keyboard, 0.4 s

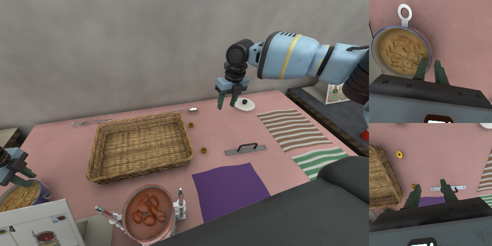R 175 384 479, -1 100 -1, 95 2 32, 49. L -563 517 218, 0 100 -1, -15 1 99, 21. Base. Head -18 46. Camera 1367, 0 72 70, 100 0 0

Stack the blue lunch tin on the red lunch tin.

L> x21
